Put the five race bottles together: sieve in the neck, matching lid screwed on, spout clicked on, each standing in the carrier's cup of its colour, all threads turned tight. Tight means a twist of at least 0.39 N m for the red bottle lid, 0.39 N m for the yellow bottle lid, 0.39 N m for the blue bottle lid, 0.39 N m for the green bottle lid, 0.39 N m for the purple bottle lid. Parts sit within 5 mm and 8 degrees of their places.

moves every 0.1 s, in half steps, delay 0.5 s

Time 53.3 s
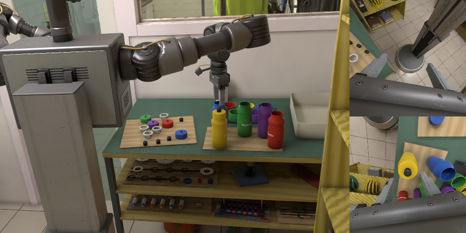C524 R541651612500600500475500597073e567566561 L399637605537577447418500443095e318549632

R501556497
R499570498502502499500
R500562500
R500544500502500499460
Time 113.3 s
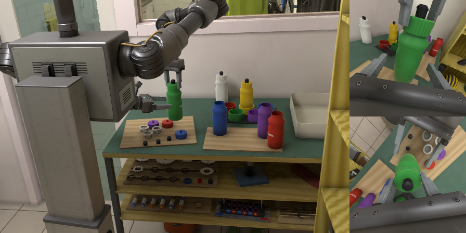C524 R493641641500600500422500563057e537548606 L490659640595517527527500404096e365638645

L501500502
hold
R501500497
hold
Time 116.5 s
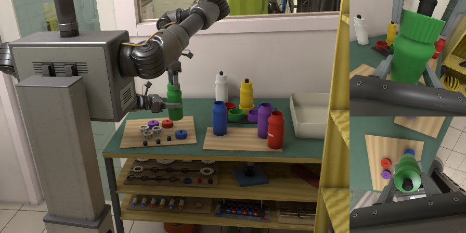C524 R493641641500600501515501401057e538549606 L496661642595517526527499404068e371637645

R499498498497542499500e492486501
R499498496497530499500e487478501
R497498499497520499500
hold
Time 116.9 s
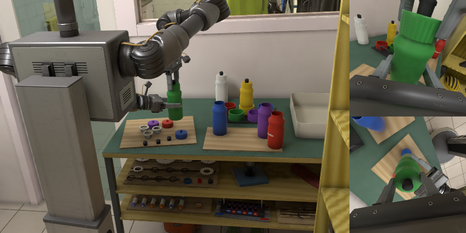C524 R493642642500600501445501417057e539552606 L496661642595518526527499404068e371637645

hold
hold
hold
R499500498498506501516
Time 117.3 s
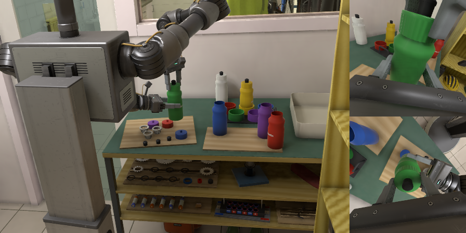C524 R493641641500600501429501429057e537549606 L496661642596517524525499403068e371636646

hold
hold
hold
hold
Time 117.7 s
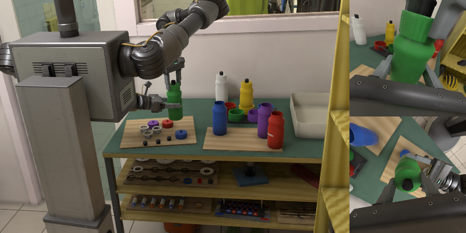C524 R493642641500600501429501430057e537549606 L496661642596517524524499403068e370636646

hold
R500500500500496500500
R500500500500486500500
R500500500499468498500
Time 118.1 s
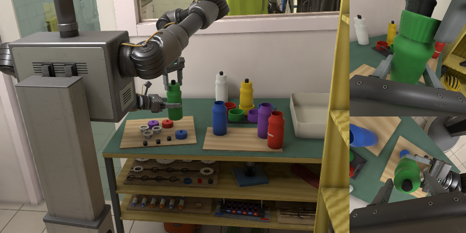C524 R493642641500600500428500431073e537549606 L496661642595517527528500404068e371637645

R500498500497444499500e489488504
R500498500496422495500
R500500500496404489500
R500502500497396482500
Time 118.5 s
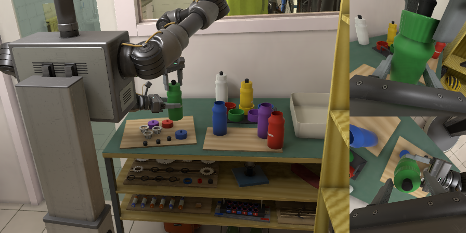C524 R493642641500600500430500429073e537549606 L496661642595517527527500404068e371637645

R501500502499390477500e455472522
R503500501504392473500
R501500502510396470500
R502500499514406469500
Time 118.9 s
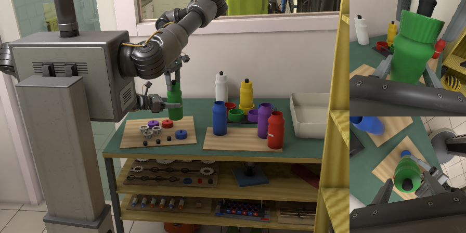C524 R493642641504600498469500405073e534547608 L497661642595517527527500404068e371637645

R501498502517420472500e472486511
R501498502517438478500
R501500502514458486500
R500500500508476493460
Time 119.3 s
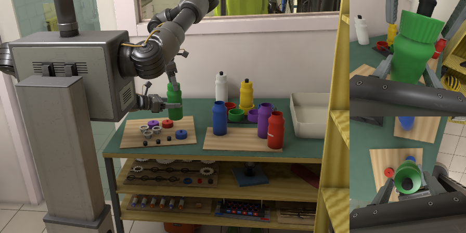C524 R493642642519598509539501408073e526542612 L496661642595517527527500404068e371637645

R500500500503490497460
R500500500500498500460
R500500500500500500460
R499500498500500500490
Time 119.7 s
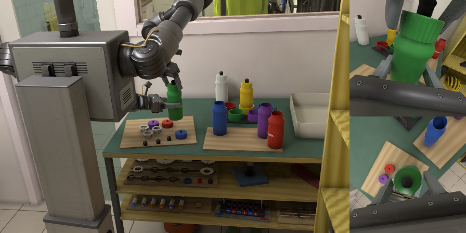C524 R493642642526592529575500434073e522541613 L496661642595517527527500404068e371637645

R499500498500500500490
R499500498500502500490
hold
hold
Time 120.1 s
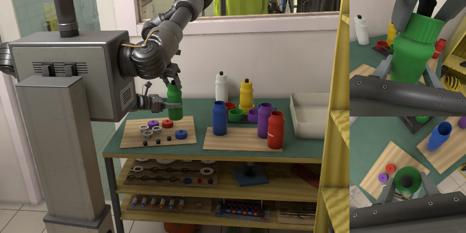C524 R493642642526591532578500437057e522541613 L496661642595517527527500404068e371637645

hold
hold
R500500500
hold
hold
L500498500500500500528
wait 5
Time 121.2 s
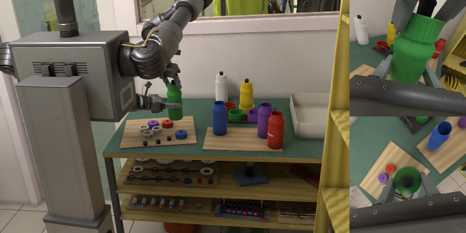C524 R493642642526591531578500437057e522541614 L496661642595517526527500404068e371637645

L493500498
L483498494
L461494489
L437488482
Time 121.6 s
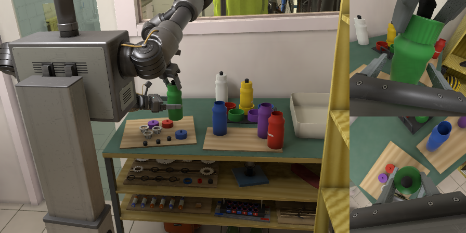C524 R493642642526591531577500437057e522541614 L496661642595517526527500404096e371637645

R503496503 L409486478
R514494507500498500500 L388486478502500499500
R533490519 L373490483e386500504
R560486532501498502500 L368494492e378494501
R587482545501498502500e573504445 L366498497500500500500e371486495
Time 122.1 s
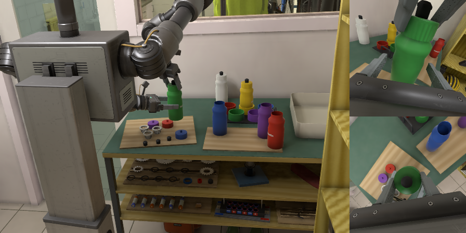C524 R493642642526591531577500437057e522541614 L490659640595517526527500404096e365637646

R608480556501496502500e581508438 L367500501e366482486
R617482563502494499500e572514442 L367500501e367474479
R621490566502494499500e572540448 L363502502e364466472
R621500566e561550459 L363500502e364458465
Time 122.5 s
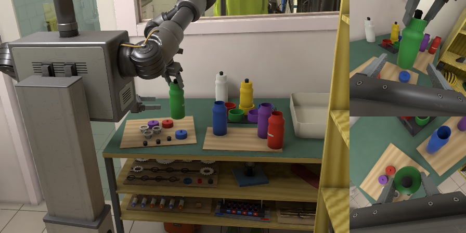C524 R499640646525592531578500438057e528541610 L467657637595517527527500404096e344637647

R621512566502496499500e551558471 L365500502e370450459
R621522566502496499500e536560483 L374500502500500500500e381444454
R620532565502494499500 L387500502e396444455
R616540564 L415500501e423454462
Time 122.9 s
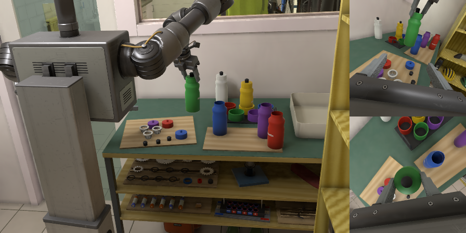C524 R521637657524592532580500440057e543545598 L441657638595518527527501404096e319633644

R613548563502494499500 L442502499e450468472
R605552560e494562528 L468500500
R592550554502496499500e487562533 L486500501
R572542540e484550530
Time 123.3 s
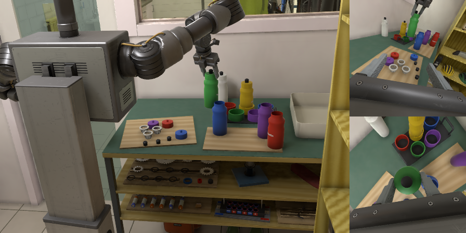C524 R544641669523592533582501442057e551556594 L417657638595518527528500404096e295622636

R548526528502498499500e482530526
R522514517e486516518
Re493508509
hold
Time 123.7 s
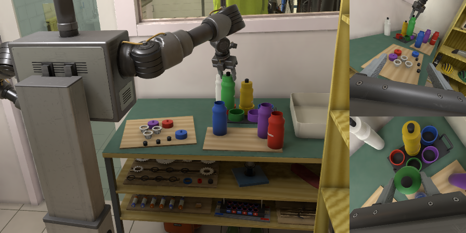C524 R564650680522592534583501444057e550566599 L409657638595517527527500404096e288618632

hold
hold
R502500499
hold
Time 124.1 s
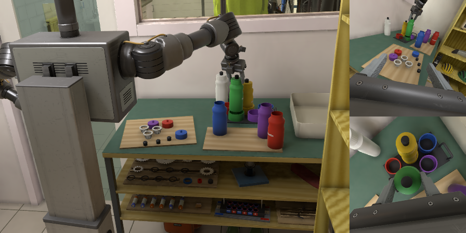C524 R571654684522591534584501445057e547570602 L409657638595517527527500404096e288618632

hold
hold
R500506500499500498500
R500514500
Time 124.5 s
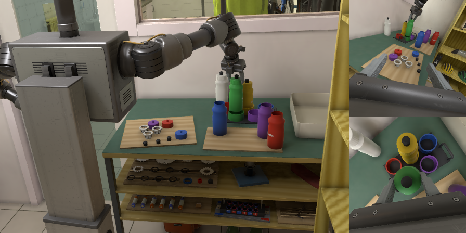C524 R571654684522591534584501445057e547571602 L409657638595517527527500404096e288618632

R500520500
R500520500
R500518500
R499516498
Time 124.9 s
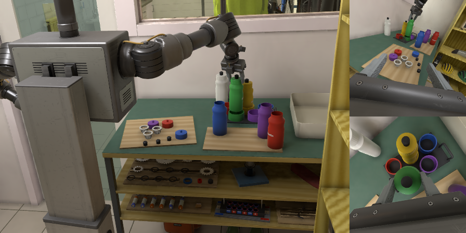C524 R571654684522591534584501445057e547571602 L409657638595517527527500404096e288618632

hold
hold
hold
hold
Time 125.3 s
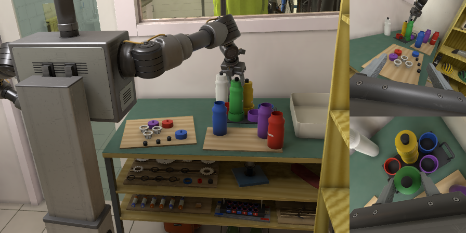C524 R571658684522591534584500445057e547573603 L409657638595517527527500404096e288618632

hold
R498512501
R498526501
R498534501
R500530500
R500522500
R499514498
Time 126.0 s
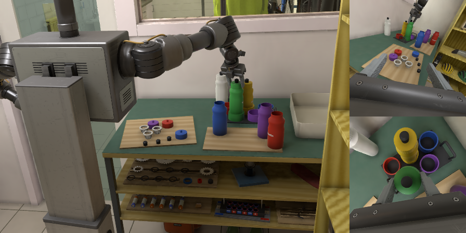C524 R571660684522591534584500445057e547574603 L409657638595517527527500404096e288618632

hold
hold
hold
R500500500498500501520
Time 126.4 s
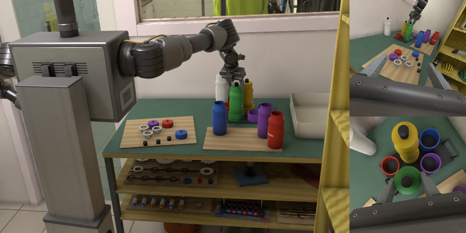C524 R571666684522591534584500445057e546578604 L409657638595518527527500404096e288618632

hold
hold
hold
R500498500
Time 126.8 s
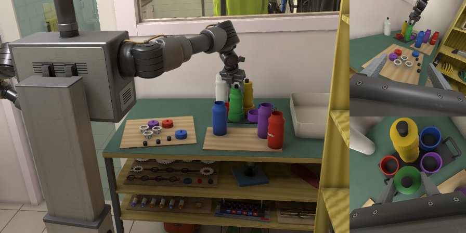C524 R571667684522591534584500445057e546579604 L409657638595517527527500404096e288618632

R497486499
R496472495
R489450489500498500500
R478440483500498500487
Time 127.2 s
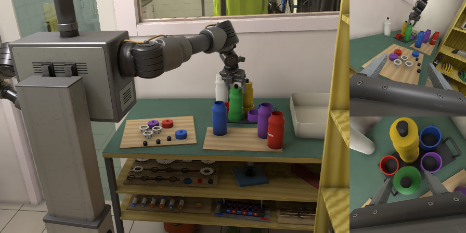C524 R571667684522592533584500445077e546579605 L409657638595517527527500404096e288618632

R450454472496494501500
R418484466493490505500
R391516459490486506500
R375536457488484507500
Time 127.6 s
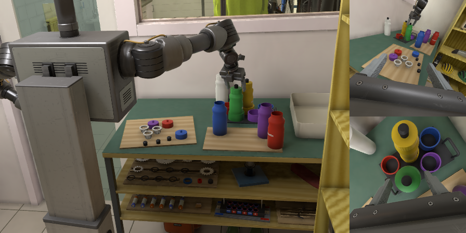C524 R570662683522592533584500445077e547575603 L409657639595517527527500404096e288618632

R368544453486484508500e490504513
R365546452486482508500e483508522
R365546452485482506500e475510529
R365546452485482506500
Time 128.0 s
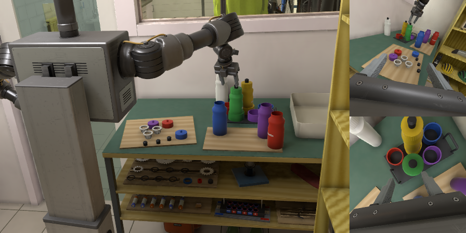C524 R557657677518593532587500450064e550570599 L409657638595517527527500404096e288618632

R366544454485484506500
R370544453485484506500
R367546451485484506500
R370544453487482505500
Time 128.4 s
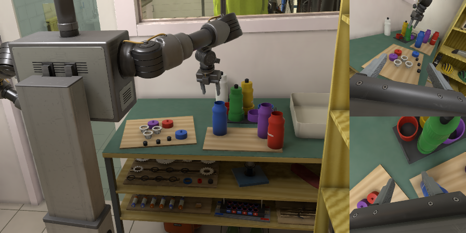C524 R531666669511596525592499461064e547571602 L409657638595517527527500404096e288618632

R367542451487482505500e434528552
R369544451486482503500e424526553
R367544451486484503500
R370544453486484501500
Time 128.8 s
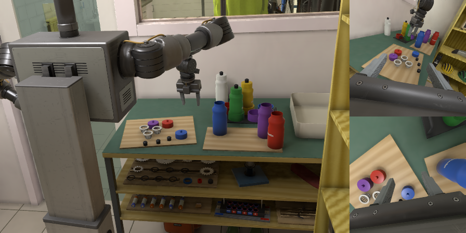C524 R506675660506598517596499471064e539576611 L409657638595517527527500404096e288618632

R382538456486484503500
R399532462488486503500 L500500500
R426524471490490502500
R452516482
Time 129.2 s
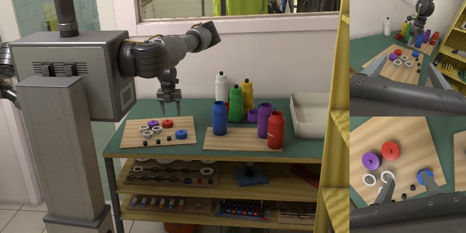C524 R481683651502600509598500482064e525582621 L409657638595517527527500404096e288618632

R479508491498498501500
hold
hold
hold
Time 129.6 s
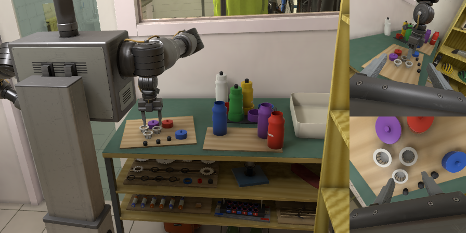C524 R460690644500600500600500491064e510589628 L409657638595517527527500404096e288618632

R499508503
R499518503
R499532503
R501538504502500499500
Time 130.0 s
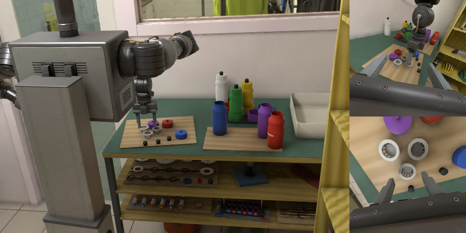C524 R457691642500600500600500492064e508590628 L409657638595517527527500404096e288618632

R501534502
R500524500500500500480
R500514500500500500500
R500508500
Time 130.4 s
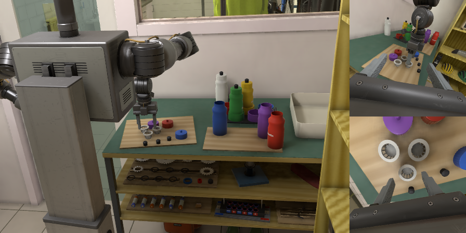C524 R457694643500600499600500492064e507593628 L409657638595517527527500404096e288618632

hold
hold
hold
hold
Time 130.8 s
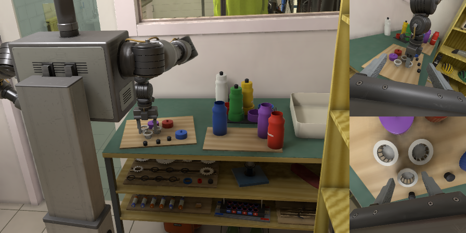C524 R457699643500600500600500492051e506597628 L409657638595517527527500404096e288618632

R500490500
R502474499
R511444500
R526420501500498500500e533430498
R554402500500496500500
R580400501500494500500
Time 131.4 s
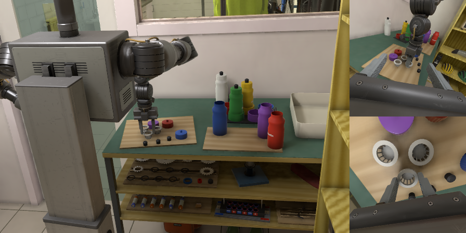C524 R457699643500600500600500492047e506596628 L409657638595517527527500404096e288618632

R602408503498494501500
R614418505498492501500
R621430502498492501500
R624436503500492500500
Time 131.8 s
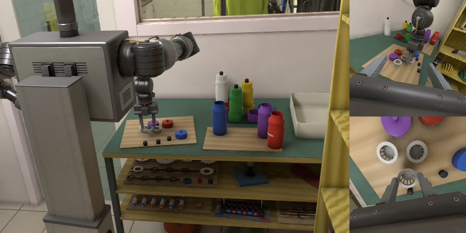C524 R460688643500600500600500493047e512585627 L409657639595517527527500404096e288618632

R628442503500492500500
R631450504500492500500e573456428
R634460503500492500500
R634468503500492500500
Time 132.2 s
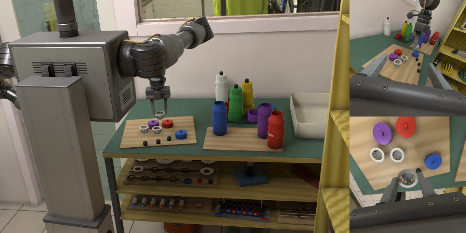C524 R480671644500600500600500498047e530572618 L409657638595517527527500404096e288618632

R637480504499492498500
R637488504499490498500
R624496505499490498500
R607498503500492500500
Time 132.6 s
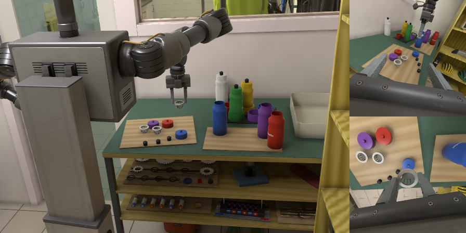C524 R504660644499600500600501503047e545564603 L409657638595517527527500404096e288618632

R576502502
R550500502502498499500
R524500501
hold
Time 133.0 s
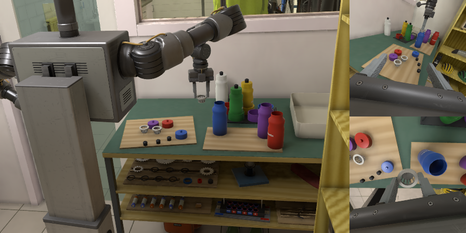C524 R531656645500600500600500509047e554563592 L409657638595517527527500404096e288618632

hold
hold
hold
R500510500
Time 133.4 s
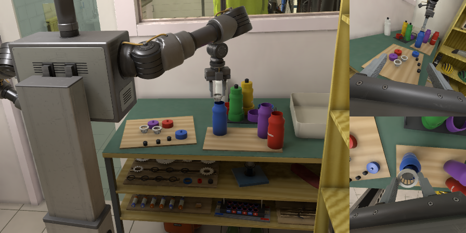C524 R545656645499600500599501512047e556563589 L409657638595518527527500404096e288618632

R499520498e498504505
R499534498
R499538498
R500536500
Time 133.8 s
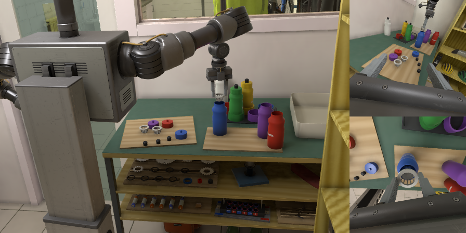C524 R545656645500600500599500512047e556563589 L409657638595517527527500404096e288618632

R500524500
R500512500
R499504498500500500517
hold
